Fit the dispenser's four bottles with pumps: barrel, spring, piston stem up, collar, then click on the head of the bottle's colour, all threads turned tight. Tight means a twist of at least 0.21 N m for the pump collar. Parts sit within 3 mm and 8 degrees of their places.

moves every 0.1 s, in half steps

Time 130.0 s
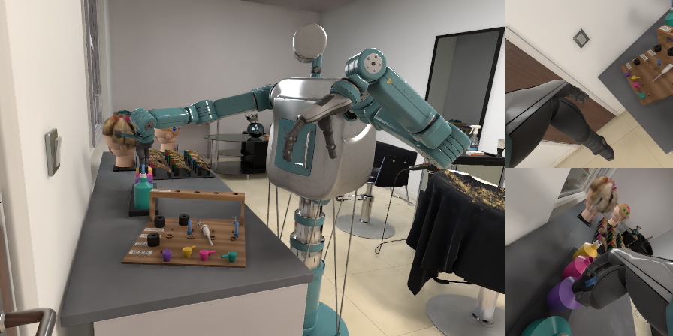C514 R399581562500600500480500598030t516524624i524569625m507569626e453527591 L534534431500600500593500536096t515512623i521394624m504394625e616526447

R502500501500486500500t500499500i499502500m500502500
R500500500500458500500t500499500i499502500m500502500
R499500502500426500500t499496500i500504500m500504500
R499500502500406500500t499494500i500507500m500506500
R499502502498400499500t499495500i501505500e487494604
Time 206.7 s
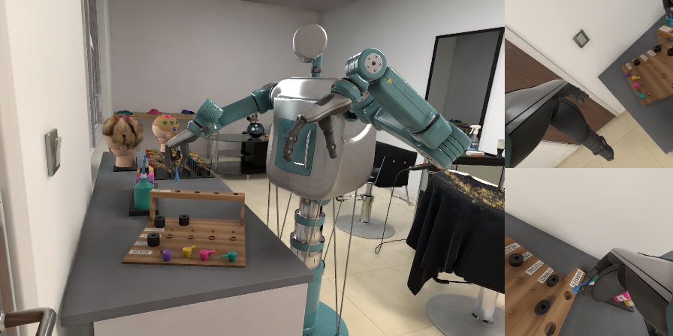C514 R439568522500600495400500500000t515538624i516557625m507545563e455538595 L535534432500600500593500536096t515512623i521394624m504394625e616526447

R444450583498508495500
R443456585498508495500e473464581
R441462589498508495500e475454589
R439466592498508495500e486462590
R439474592497508496500e497474587
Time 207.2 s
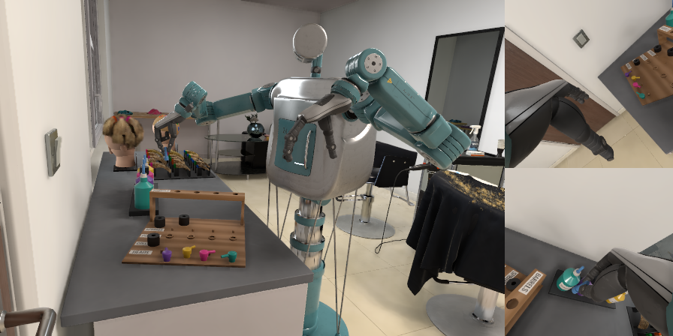C514 R425557544504600492400505507000t515538624i516557625m507545563e450529618 L535534432500600500593500536096t515512623i521394624m504394625e616526447

R439482592497508496500
R438490594496508495500
R437496596496508495500
R437504596497508496500
R438510594497508496500
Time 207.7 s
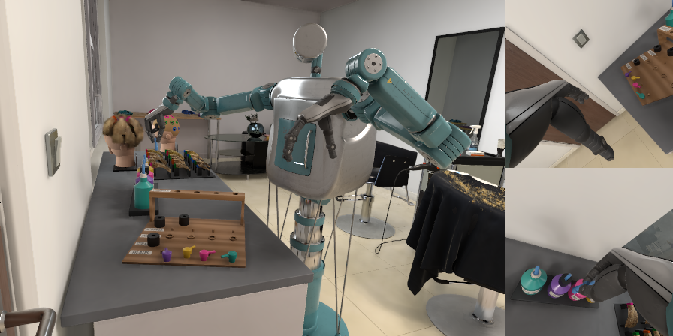C514 R408554572508599488401509514000t515538624i516557625m507545563e453525640 L535534432500600500593500536096t515512623i521394624m504394625e616526447

R439516592497506496500
R438518594497506496500
R436518593496508495500
R439520592496508495500
R449530579496508498500
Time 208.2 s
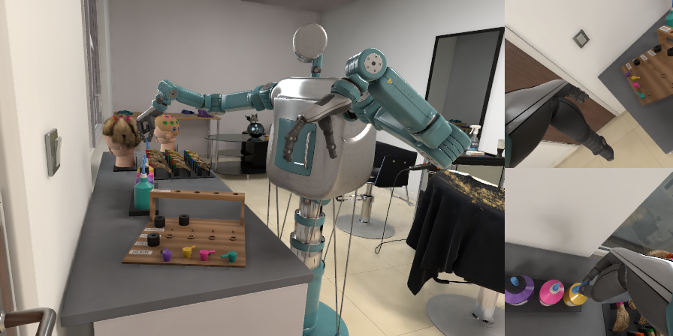C514 R392559597512598484403515520000t515538624i516557625m507545563e459522653 L535534432500600500593500536096t515512623i521394624m504394625e616526447

R460540562498506499500
R477542535498504499500
R492536511
R500522500
hold
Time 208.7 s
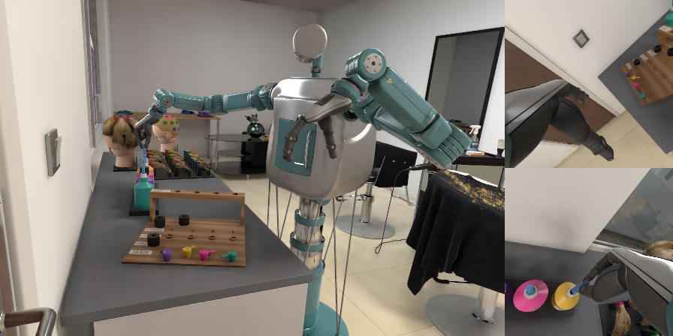C514 R386568605512598482404516523000t515538624i516557625m507545563e460523656 L535534432500600500593500536096t515512623i521394624m504394625e616526447

hold
hold
hold
R500506500
R500512500500502500500
R500514500
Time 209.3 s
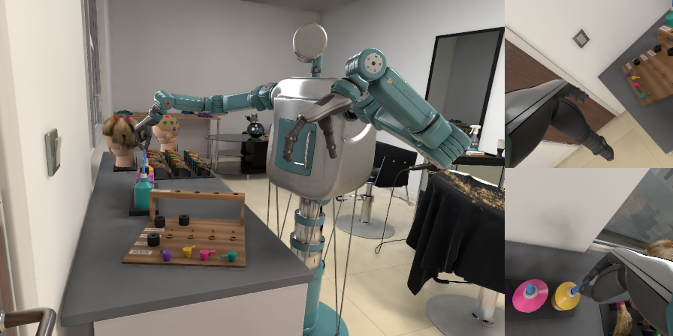C514 R386569605511598482404515524000t515538624i516557625m507545563e461523656 L535534432500600500593500536096t515512623i521394624m504394625e616526447

R500512500
R500510500
R500508500
hold
R497502501
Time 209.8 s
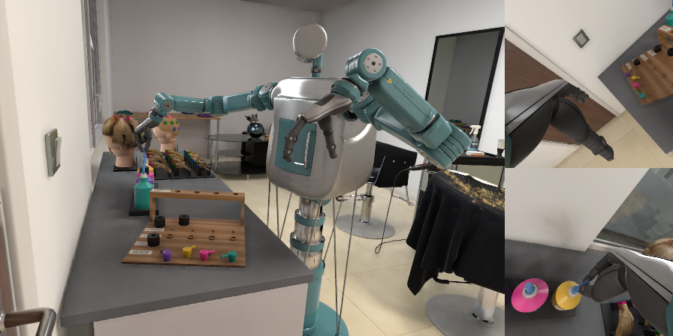C514 R386571605511598482404516524000t515538624i516557625m507545563e461524656 L535534432500600500593500536096t515512623i521394624m504394625e616526447

R496504503
R499504502502500501500
R505504496510500510500
R510504490521500520500
R514506487525500525500
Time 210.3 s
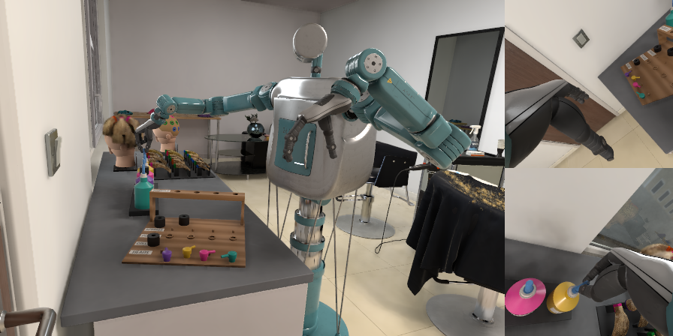C514 R387572605502600492403504525000t515538624i516557625m507545563e461524656 L535534432500600500593500536096t515512623i521394624m504394625e616526447

R514508487523500524500
R507506490515500515500
Rt502511496m500500499
R500502500
hold
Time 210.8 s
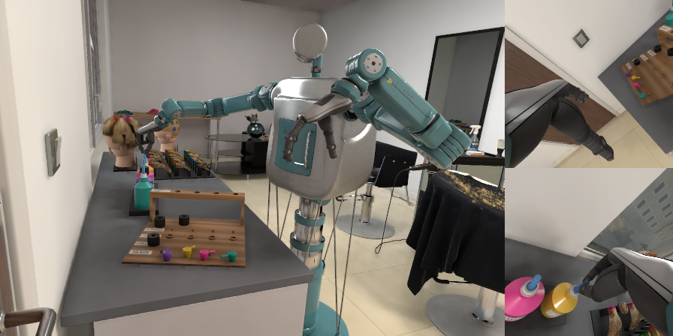C514 R388573604493600501403493525000t515538624i516557625m507545563e461526655 L535534432500600500593500536096t515512623i521394624m504394625e616526447

hold
R500506500
R500512500
R500516500
R500514500
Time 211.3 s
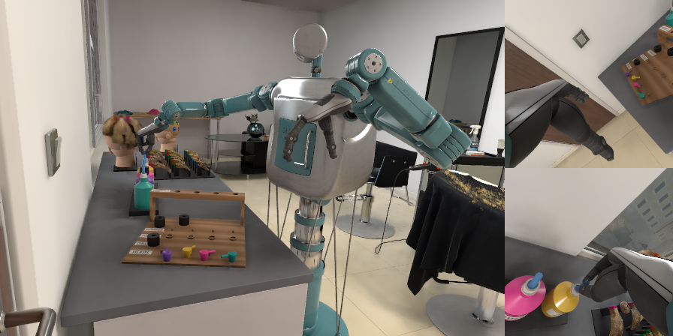C514 R388575604493600501403493525000t516538624i516557625m507545563e461526655 L535534432500600500593500536096t515512623i521394624m504394625e616526447

hold
R500508500
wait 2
R500504500t502508498i501492498
R500500500t500503499i500497499
Rt500499500i500501500
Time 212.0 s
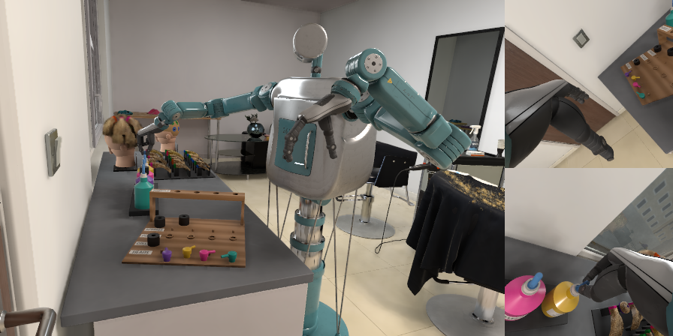C514 R388574604493600501403493525000t515538624i516558625m507545563e461526655 L535534432500600500593500536096t515512623i521394624m504394625e616526447

R500498500t500499500
R500488500t500498500i500502500
R500476500t500498500i500502500
R499470502t500496500i499503500
R500472500t500496500m500500502
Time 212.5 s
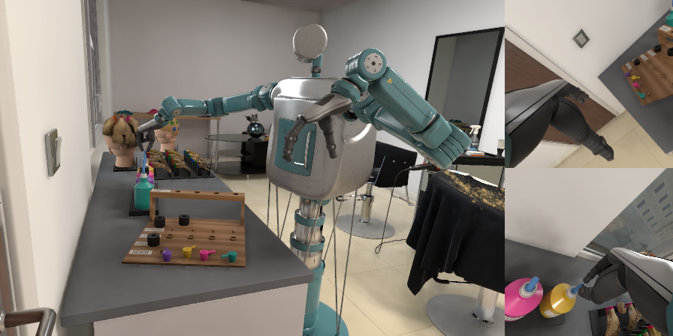C514 R388570604493600501403493525005t515534624i516561625m507545563e461525655 L535533432500600500593500536096t515512623i521394624m504394625e616526447

R500482500t500496500m500497504
Ri500501500m500499505
Ri500501500m499499508
Rt500499500
Rm500500505
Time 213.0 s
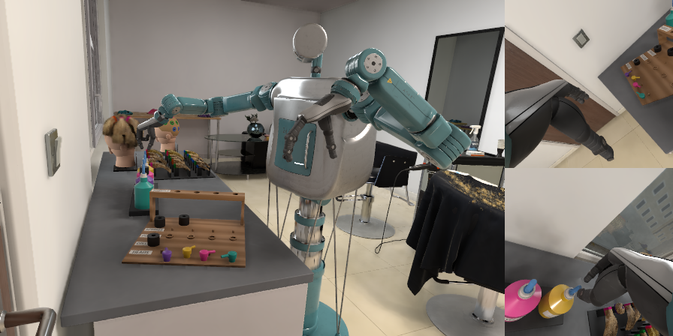C514 R388568604493600501403493525008t515531624i516563625m506543572e461525655 L535534432500600500593500536096t515512623i521394624m504394625e616526447

Rm500500502
R499500497m500500502
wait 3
Rt500498501i500502501m500500501
Rt500490502i500513502m499500511
Rt500475502i502526502m498515535
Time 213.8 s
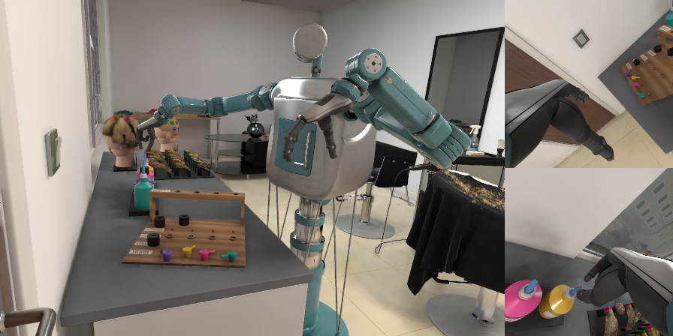C514 R388568603493600501403493525013t515527625i515568627m506543577e460525655 L535534432500600500593500536096t515512623i521394624m504394625e616526447

Rt500466499i505533499m499537546
Rt500468497i508529497m499558537
Rm502544516
Rm502528502
Rm501512499
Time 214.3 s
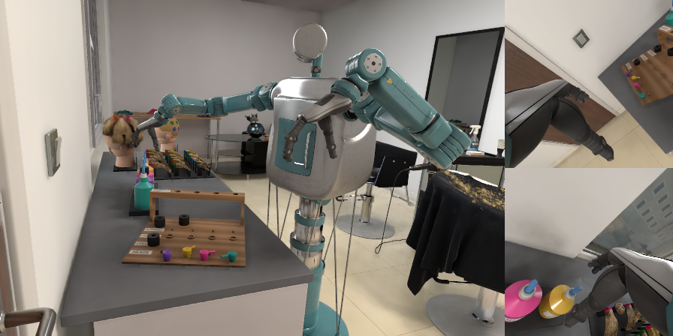C514 R388568603493600501403493525096t515489623i523604625m506600626e460525655 L535534432500600500593500536096t515512623i521394624m504394625e616526447

hold
hold
R500484500500498500500t500509502i500495501m500494500
R502466496503496499500t500514502i500489501m500488500
R505442482504494497500t500514501i500490500m500488500
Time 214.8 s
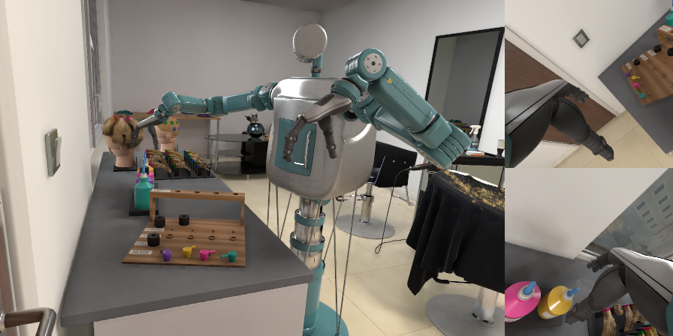C514 R388566604493600501403493524094t515493624i523600626m506603625e460524655 L535534432500600500593500536096t515512623i521394624m504394625e616526447

R509432462506492497500t500510500i500494499m500488500e477486467
R516448432508490498500t500508499i500493499m500488500
R523476406510490498500t500509500i500490500m500488500
R526496392510490498500t500511500i500490500m500488500
R527504390508490498500t500509500i500490500m500495500
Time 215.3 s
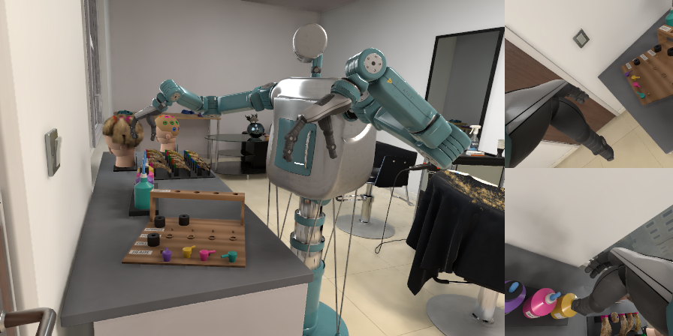C514 R392554587495600508401494516059t515510625i523585626m506583625e453525640 L535534432500600500593500536096t515512623i521394624m504394625e616526447

R531508392508490498500t500502500i500496500m500495500
R534508394508490498500t500502500i500496500
R539512394508488498500
R544516397510488498500t500501500e496504414
R550518402510490498500t500501500e501502417
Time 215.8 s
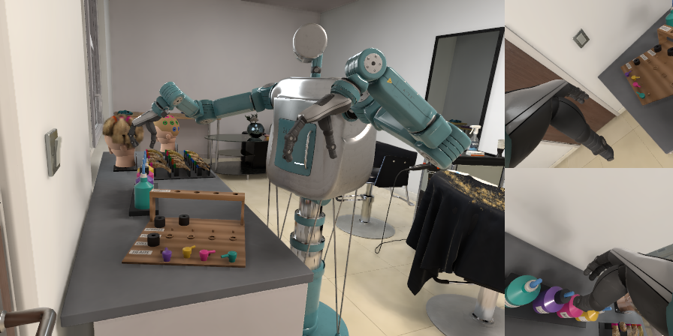C514 R401557558496599515400495505045t515516625i523577626m506576625e449528615 L535534432500600500593500536096t515512623i521394624m504394625e616526447

R556520405508490498500
R561522408507488499500
R565526412509488500500
R569528417509490500500
R572530421507490499500
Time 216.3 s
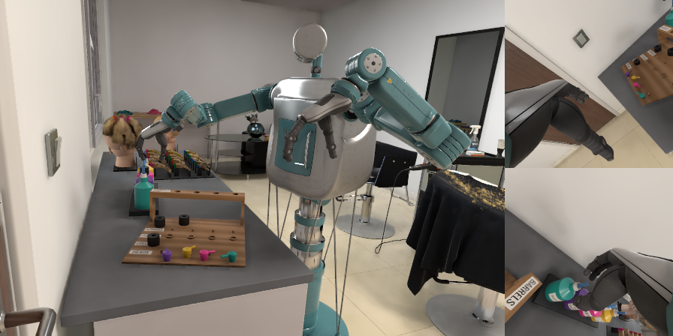C514 R418563531495597524400496494045t515517625i523577626m506576625e453531593 L535534432500600500593500536096t515512623i521394624m504394625e616526447

R574532422507490499500e532506428
R576532423510490498500
R576530423510488498500
R575534424507488499500
R572544430507488499500
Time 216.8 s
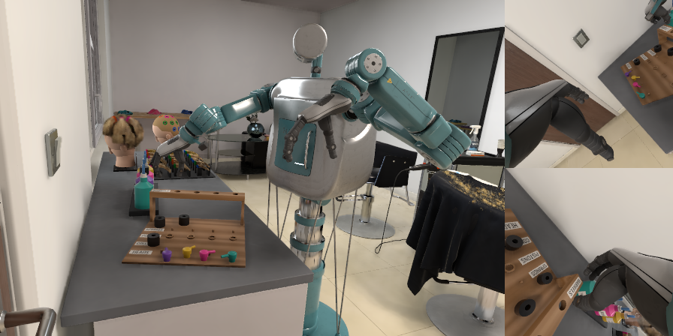C514 R438572510493595532401498484045t515517625i523577626m506576625e464533572 L535534431500600500593500536096t515512623i521394624m504394625e616526447

R567556443509488500500e552504442
R548578474509490500500e529504470
R527594505507490499500e507510499
R510596528504492500500e493520517
R501586537504494500500e493528526
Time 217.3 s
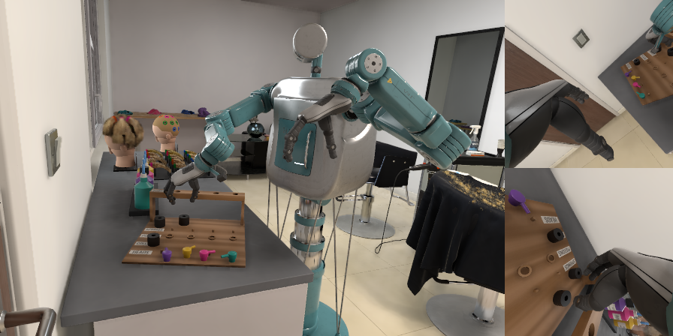C514 R448590505490592538403499475045t515517625i523577626m506576625e471536566 L535534431500600500593500536096t515512623i521394624m504394625e616526447

R500566530503496499500e498528521
R499542518
R500520509500498500500
hold
hold
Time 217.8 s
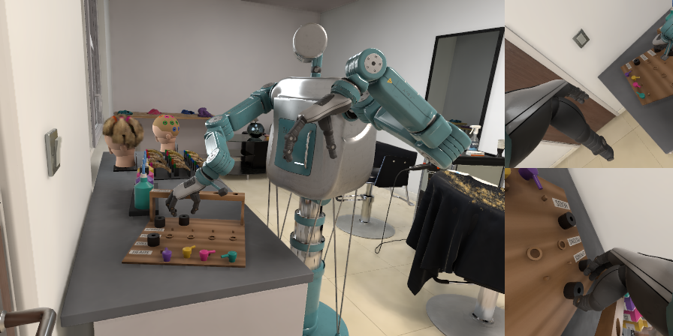C514 R448603510488591539404500472045t515517625i523577626m506576625e471540569 L535534432500600500593500536096t515512623i521394624m504394625e616526447

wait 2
R498510504
R498518508
R498526512501502498500
R496526512t500504500i500496500m501497500
R497522510t500506500i500494500m501495500
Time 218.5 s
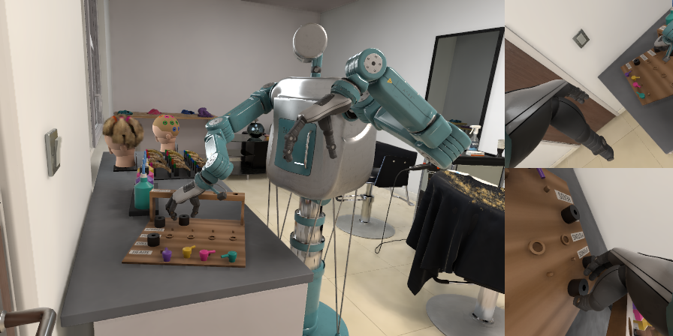C514 R448608513490591540404501473043t515518625i523576626m506575625e471543571 L535534432500600500593500536096t515512623i521394624m504394625e616526447

R501518507i500494500m500495500
R500510504t500505500i500494500m500495500
Rt500505500i500494500m500495500
R500500500t500505500i500493500m500495500
Rt500502499i500498499m500499499
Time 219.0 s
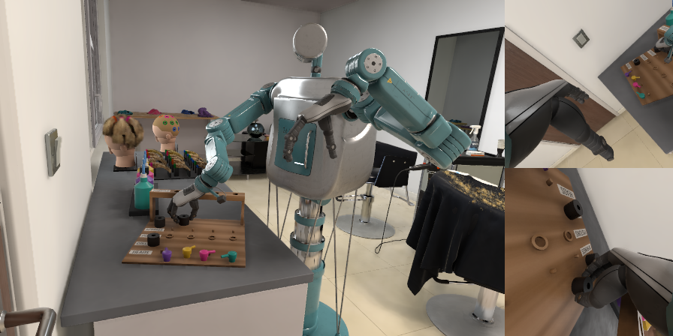C514 R448610514490591540404501473030t515523625i524568626m507568626e471544571 L535534432500600500593500536096t515512623i521394624m504394625e616526447

Rt501512497i500494498m500496498
Rt502523494i499490497m499492497
Rt503529491i498486496m499488496
Rt503527491
Ri498485495m500487495
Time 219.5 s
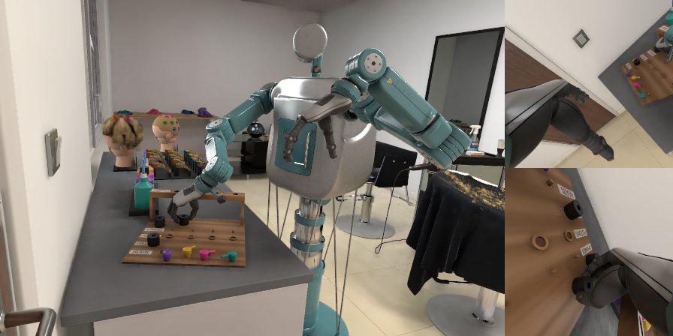C514 R448610514490591539404501473027t514526624i524567626m506568625e471544571 L535534432500600500593500536096t515512623i521394624m504394625e616526447

hold
R500498500t503519495i498488497m500490497
R499488497i498489497m500491497
R499472493
R501450482500498500500
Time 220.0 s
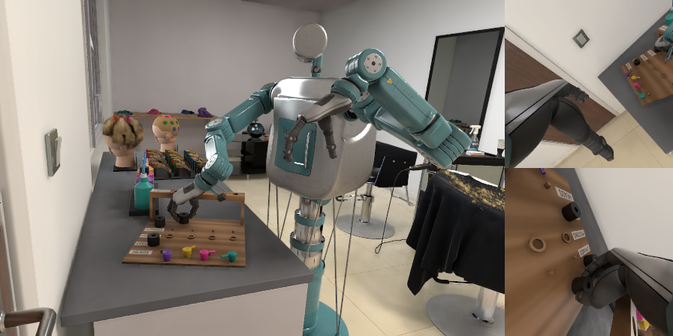C514 R448607513490591539404501473027t515525625i525567626m507568625e471543571 L535534432500600500593500536096t515512623i521394624m504394625e616526447

R502430471500496500500
R502412462500492500500e490452476
R499402463500490500500
R484400487500488500500
R471406516500486500500
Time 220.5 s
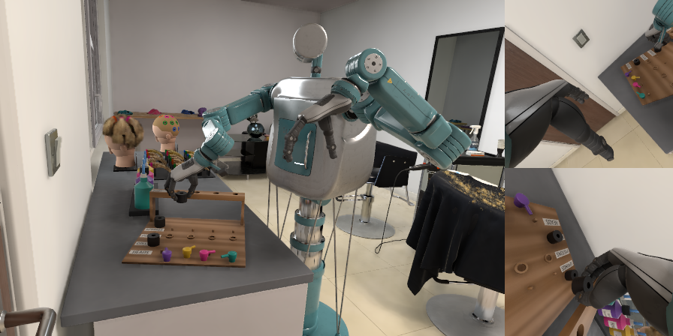C514 R447584506486591538406500466028t515525625i525567626m507568625e467531568 L535534431500600500593500536096t515512623i521394624m504394625e616526447

R454426552500486500500t503521494
R444446574500486500500t503524493i497487496m499489496e435470588
R440458586500486500500t503526492i497486496m499488496
R439460588500486500500t504527491i497485495m499487495
R441464589501488498500m500488495
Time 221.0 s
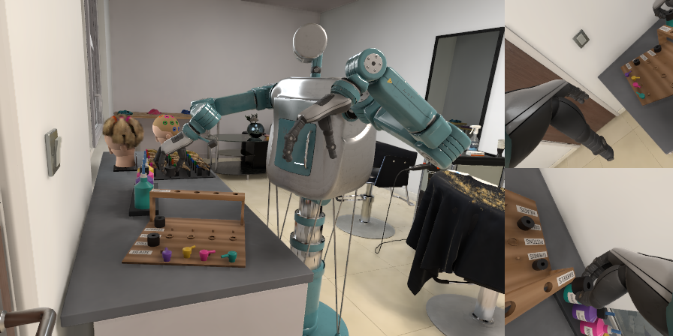C514 R433569524481592535412500453027t515525624i524567625m506567625e451524592 L535534432500600500593500536096t515512623i521394624m504394625e616526447

R440468590501488498500
R438470589500486500500e478474609
R437472591500486500500e487472609
R439476592500488500500e498478610
R439480592500488500500e507480606
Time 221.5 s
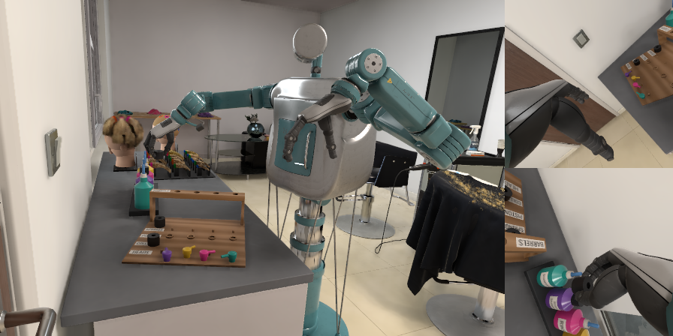C514 R416561549477592533418500442027t516525625i523567625m507567625e447518621 L535533432500600500593500536096t515512623i521394624m504394625e616526447

R437484591501486498500
R436486593500486500500
R436488593500488500500t502527491
R440490590500488500500
R446502580500488500500
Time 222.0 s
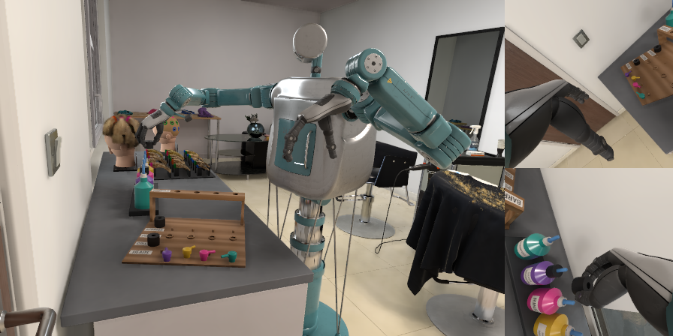C514 R401557572474592530425500434027t516525625i523567625m507567625e453514646 L535534432500600500593500536096t515512623i521394624m504394625e616526447

R456520565500488500500
R474530536500492500500
R492532511500496500500
R500522500
hold
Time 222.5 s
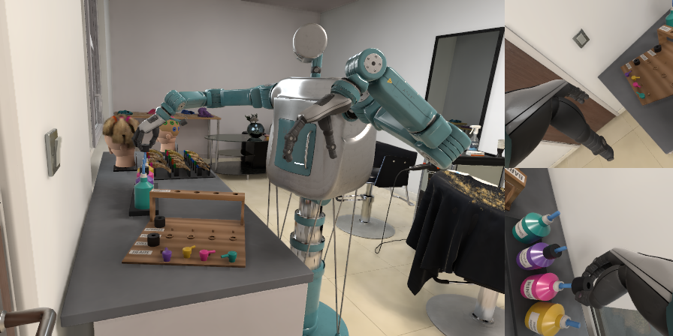C514 R394564583472592528431500428027t516525625i523567625m507567625e457515652 L535534431500600500593500536096t515512623i521394624m504394625e616526447

hold
hold
hold
R500514500498500499500
R500528500499500497500
R500538500499500497500
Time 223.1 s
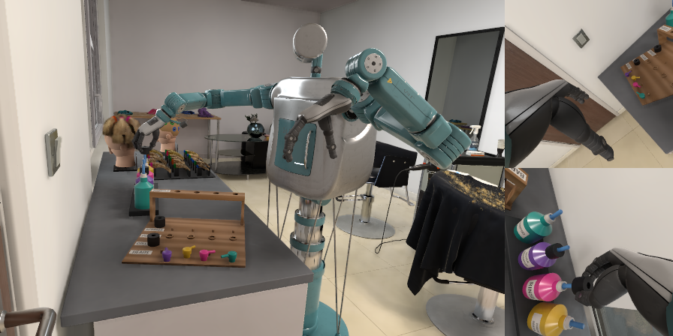C514 R394567583472592527430500428027t516525625i523567625m507567625e457515652 L535534432500600500593500536096t515512623i521394624m504394625e616526447

R500538500499500497500t501527491i499486496m499489496
R500530500499500497500
R500520500
R500514500t502520494i498489497m500492497
R500510500i498490497
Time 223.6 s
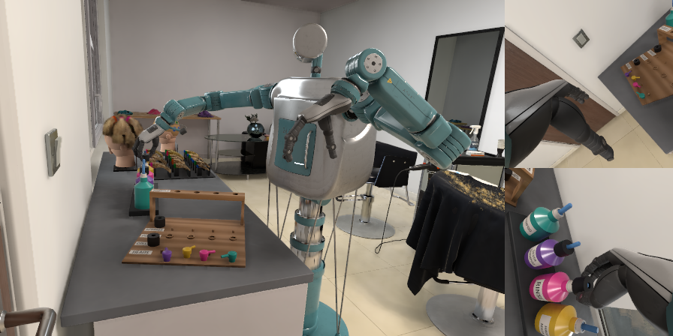C514 R394574583474593527430501428027t514525624i525567625m506567625e457517651 L535534432500600500593500536096t515512623i521394624m504394625e616526447

R500506500t503519495
hold
hold
hold
R500510500
